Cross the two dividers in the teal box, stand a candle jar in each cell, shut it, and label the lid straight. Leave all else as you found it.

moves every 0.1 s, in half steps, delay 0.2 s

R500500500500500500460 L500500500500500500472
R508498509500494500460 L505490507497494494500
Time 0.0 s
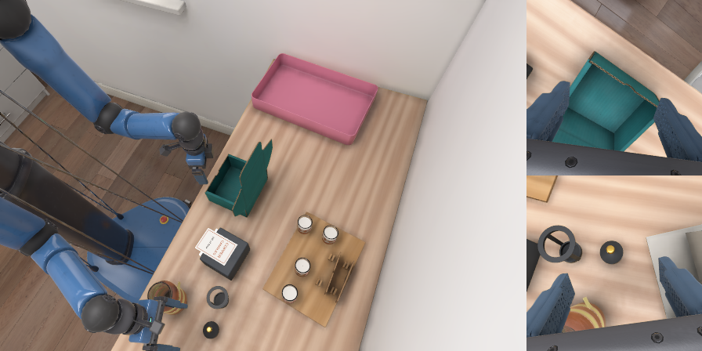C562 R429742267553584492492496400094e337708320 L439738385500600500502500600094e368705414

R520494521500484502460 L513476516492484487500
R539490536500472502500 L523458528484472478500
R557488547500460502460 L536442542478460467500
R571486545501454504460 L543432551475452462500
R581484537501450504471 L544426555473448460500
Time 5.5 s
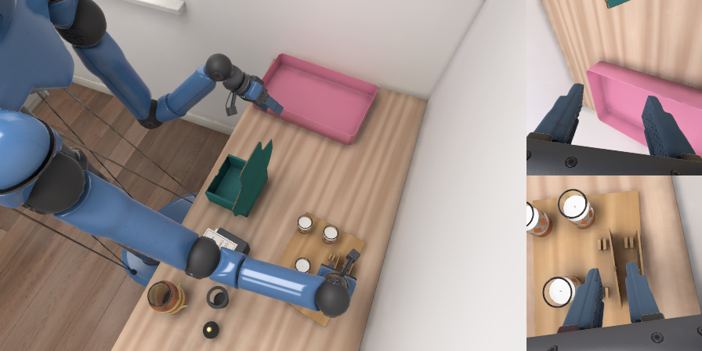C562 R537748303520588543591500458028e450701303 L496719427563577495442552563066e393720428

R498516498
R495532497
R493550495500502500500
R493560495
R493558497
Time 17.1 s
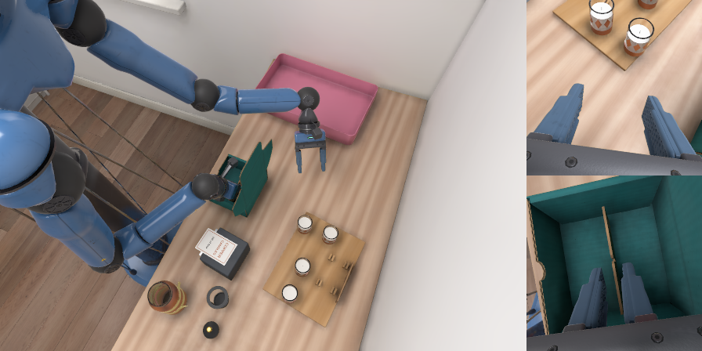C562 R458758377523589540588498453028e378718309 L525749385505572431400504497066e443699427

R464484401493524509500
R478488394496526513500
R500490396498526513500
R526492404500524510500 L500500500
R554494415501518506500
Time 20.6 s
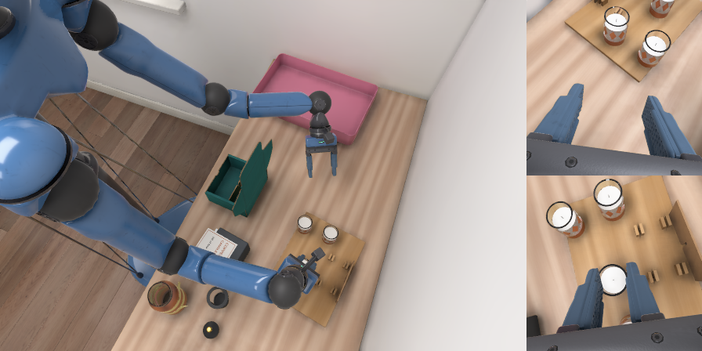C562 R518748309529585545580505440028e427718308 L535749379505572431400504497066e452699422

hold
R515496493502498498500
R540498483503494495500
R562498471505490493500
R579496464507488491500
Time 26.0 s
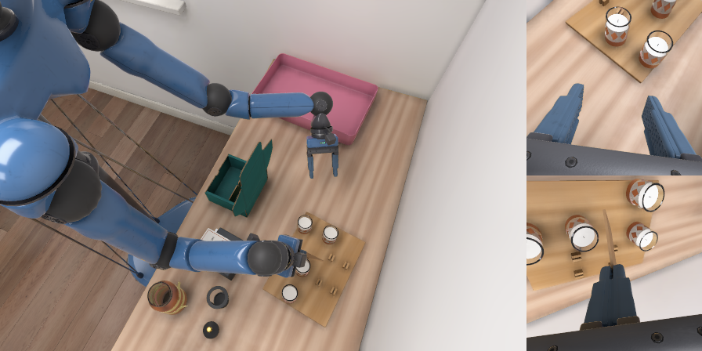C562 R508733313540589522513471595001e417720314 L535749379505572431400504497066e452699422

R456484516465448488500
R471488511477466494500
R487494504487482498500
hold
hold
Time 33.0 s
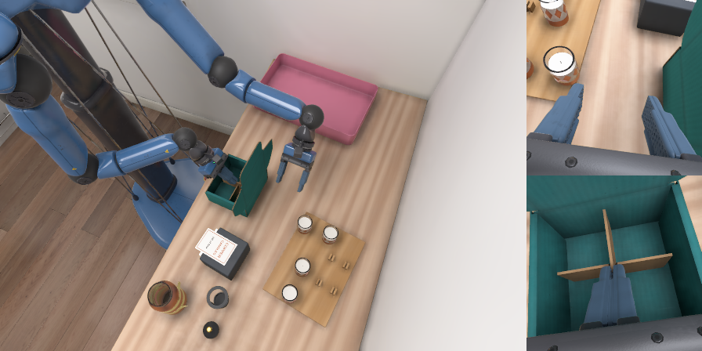C562 R459767385558577471455500410001e349720378 L506749371470572438412504548066e456699450

hold
hold
hold
R498504500
R498500500500500500515
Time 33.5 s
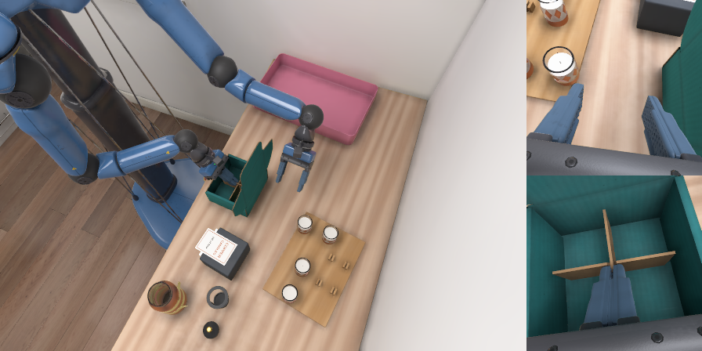C562 R459768385558577472456500410001e349720378 L506749371470572438412504548066e456699449

R498498498
hold
R500498500
hold
hold
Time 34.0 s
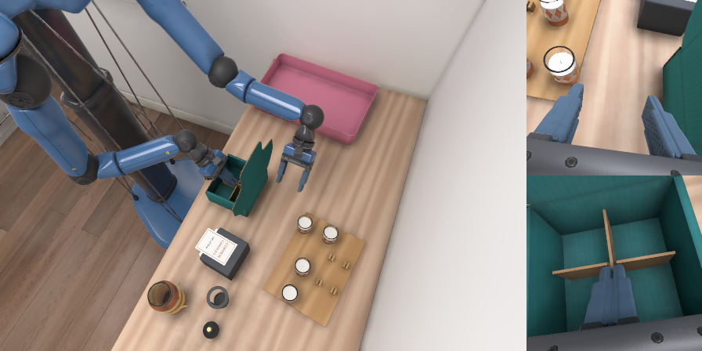C562 R459768385558577472456500410013e348720378 L506749371470572438412504548066e456699450

hold
hold
R500478500
R500454500502502500540
R502434498511512496540
R503422493523526490540
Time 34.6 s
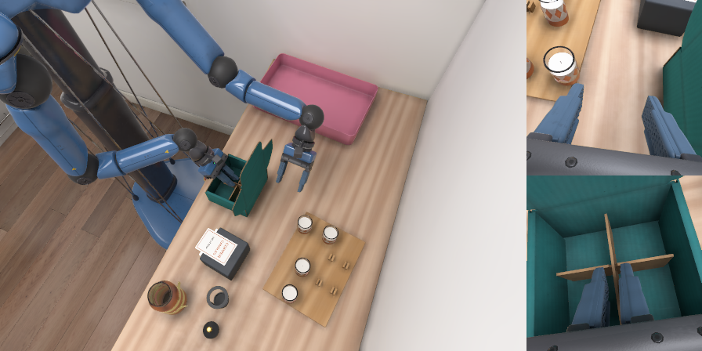C562 R459763385558577472455501411016e348720378 L506749371469572438412504548066e456699450

R505416485538548483540
R509414480553566479538
R511412480561572477500
R511412480561574475500
R510414478559574478500
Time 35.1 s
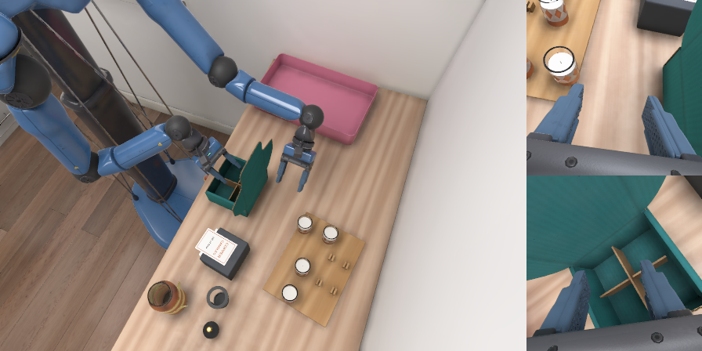C562 R460740381557578476423541450066e353720380 L506749371470572438412504548066e456699450

R508414478559574478500
R509414480561574477500
R510414478561576479500
R512418476562576481500
R516424473561574479500
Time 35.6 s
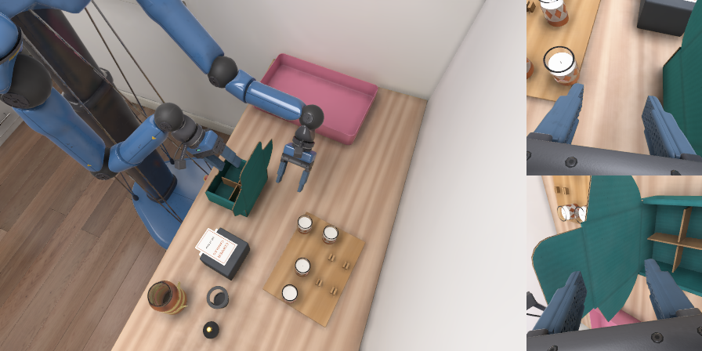C562 R463715375559579481431561540066e368721383 L506749371470572438412504548066e456699450

R520436466559576479500
R525450457560576481500
R532466448560576481500
R538478441560578481500
R542490436559578479500
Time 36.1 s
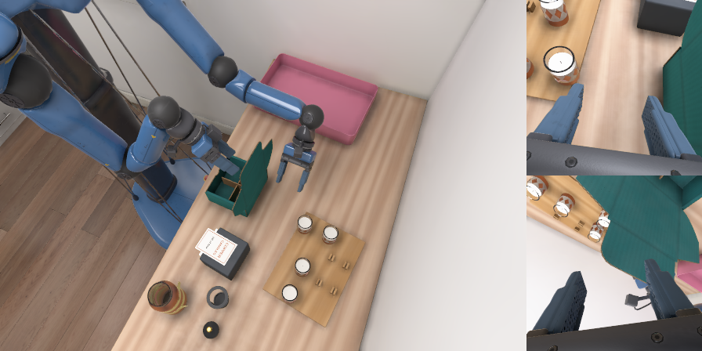C562 R470699364560578483494525597066e387717379 L506749371470572438412504548066e456699450

R543498432557578480500
R543508434558576482500
R542518438560576481500
R539530442562576481500
R538544449562574481500
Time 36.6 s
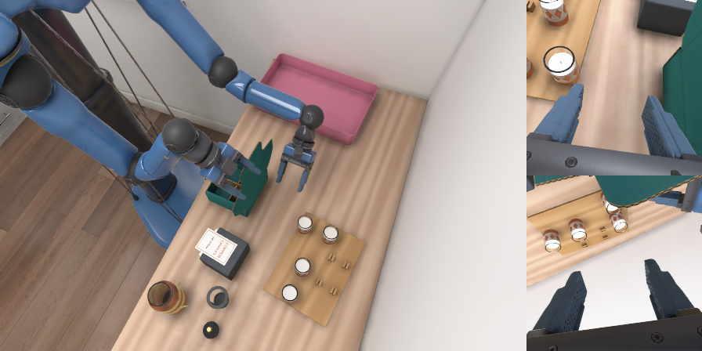C562 R482700346561577483562467572066e395714372 L506749371470572438412504548066e456699450

R537556455562574481500
R533564458564574481500
R532572460566572480500
R532576462566572480500
R530578464566572480500
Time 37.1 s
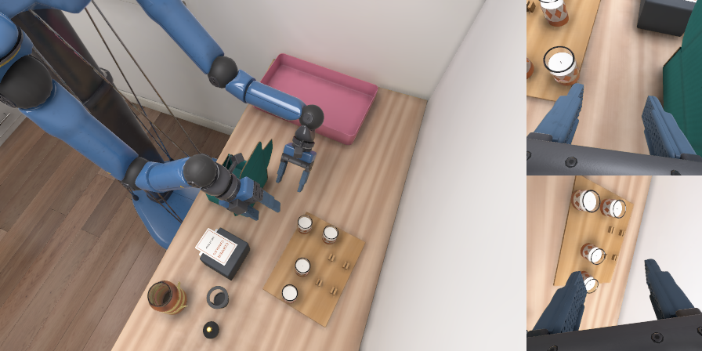C562 R492716333563576486575436486066e393714368 L506749371470572438412504548066e456699450

R530578464566570482500
R530578464568570484500
R532576464568570484500
R532574464566568484500
R529568467560562485500
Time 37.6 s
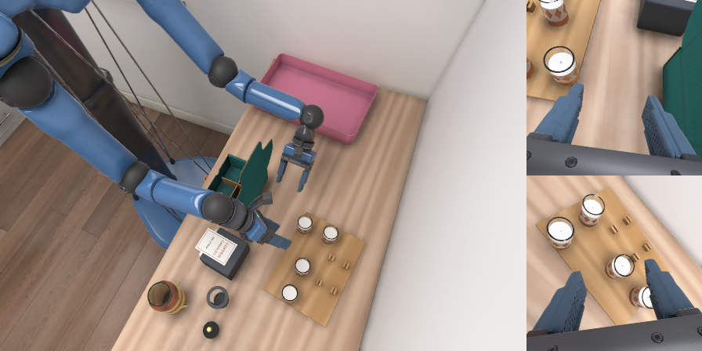C562 R501737322567574491528463411066e394713365 L506749371470572438412504548066e456699450

R520554476547548490500
R513536483531532493500
R507518493515516495500
hold
hold
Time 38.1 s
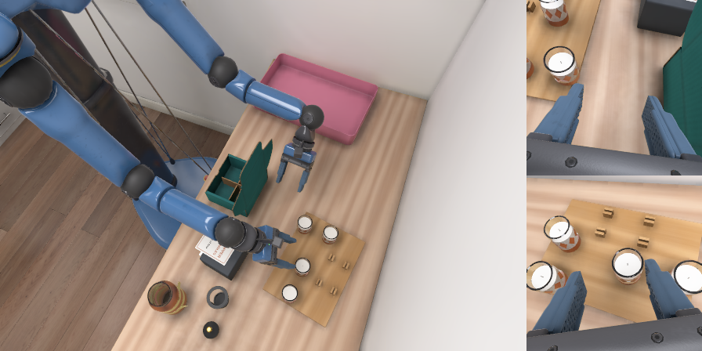C562 R507750315570571492489501401066e397711361 L506749371470572438412504548066e456699450

hold
hold
hold
R500500502
hold
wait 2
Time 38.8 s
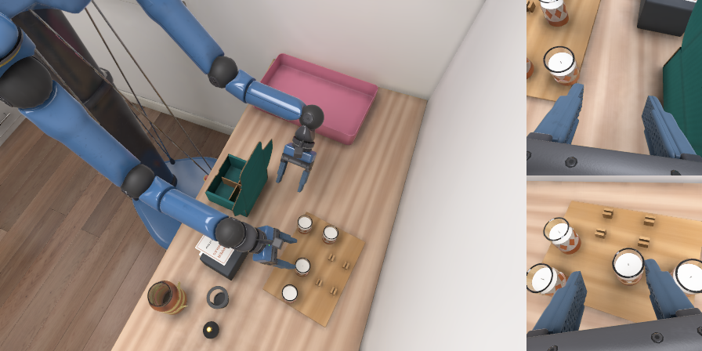C562 R507750316570571492489500401066e397711361 L506749371470572438412504548066e456699450

B501501498
B506505492
B513511484
B519516476
B524520469
R504502501 B527522464
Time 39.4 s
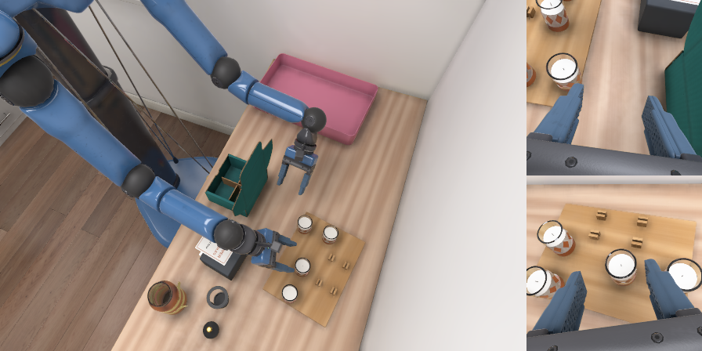C562 R506750311570571489484500401066e399711362 L508748366467572439415505552066e463699447

B529524462
B529524462
B528522464
B525520467
B521517472
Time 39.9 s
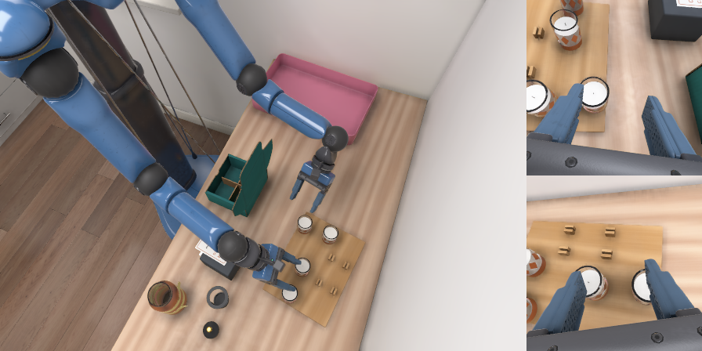C562 R507750297567571479470500405066e408711362 L517749351458572445423504564066e483699438

B515512480
B509507488
hold
hold
hold
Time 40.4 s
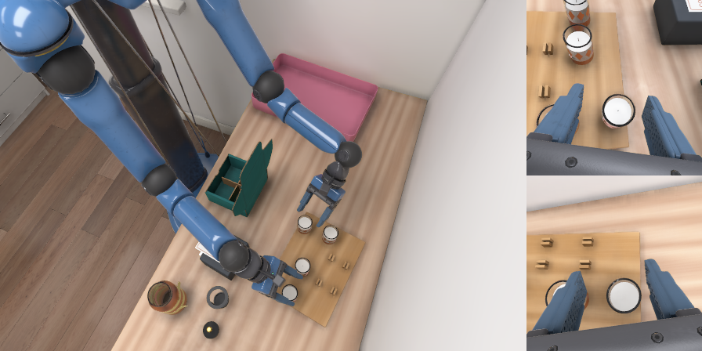C562 R507750290566571475464500407066e412711362 L521749343454572448427504569066e492699432

hold
hold
hold
hold
hold
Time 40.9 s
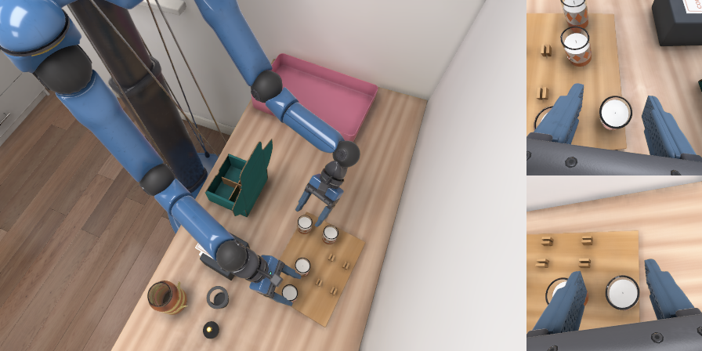C562 R506750290566571475464500407066e411711362 L520749344455572447427504569066e491699432

hold
L494500501500486502500
L490502502501474506500
L488504502501472506500
L492502499501476504500
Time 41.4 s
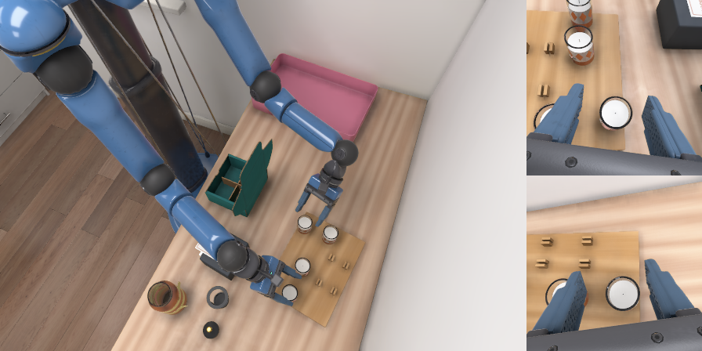C562 R506750290566571475464500407066e411711362 L519749344459571443421502561066e488702435

L494502501501486504500
hold
hold
hold
hold
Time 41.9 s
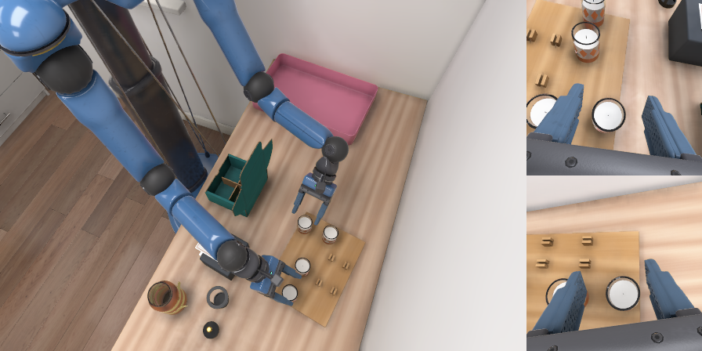C562 R506750290566571475464500407066e411711362 L518750344464571439414500551066e485706438

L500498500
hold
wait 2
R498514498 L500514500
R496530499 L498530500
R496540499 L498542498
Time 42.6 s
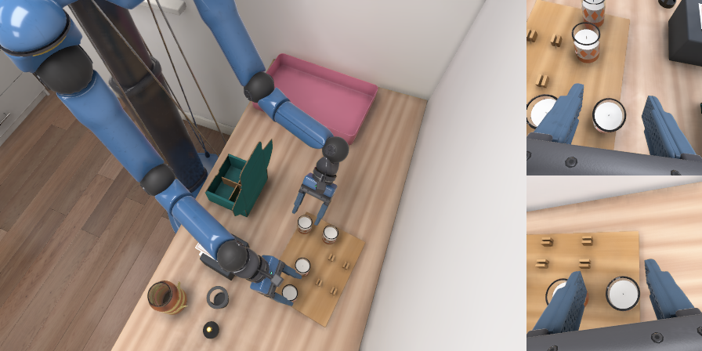C562 R506751290566571475464500407066e411711362 L518751344464571439414500552066e485705438

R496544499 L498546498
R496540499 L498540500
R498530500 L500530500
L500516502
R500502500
